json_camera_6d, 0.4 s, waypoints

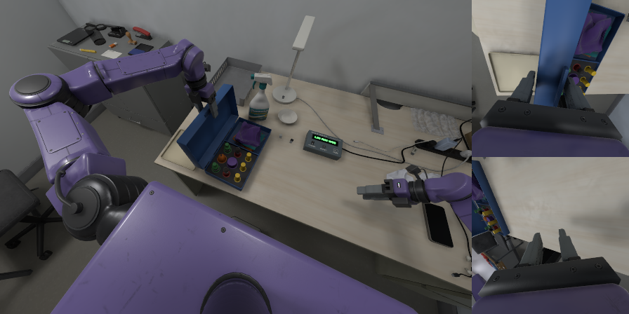R 475 134 582, -53 22 82, 78 51 37, 34. L -114 -184 642, 12 52 85, 88 33 -33, 59. Base. Head 25 62. Camera 697, 0 -47 -88
{"right": {"position": [0.475, 0.134, 0.582], "rotation": [0.334, -0.830, 0.446, 0.777, 0.511, 0.368], "gripper": 0.034}, "left": {"position": [-0.114, -0.184, 0.642], "rotation": [0.452, -0.788, 0.418, 0.883, 0.331, -0.332], "gripper": 0.059}, "base": [0.000, 0.000, 0.000], "head": [0.435, 1.082]}

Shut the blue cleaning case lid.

{"right": {"position": [0.475, 0.134, 0.582], "rotation": [0.334, -0.830, 0.446, 0.777, 0.511, 0.368], "gripper": 0.034}, "left": {"position": [-0.105, -0.182, 0.637], "rotation": [0.452, -0.787, 0.419, 0.888, 0.353, -0.295], "gripper": 0.053}, "base": [0.000, 0.000, 0.000], "head": [0.434, 1.082]}
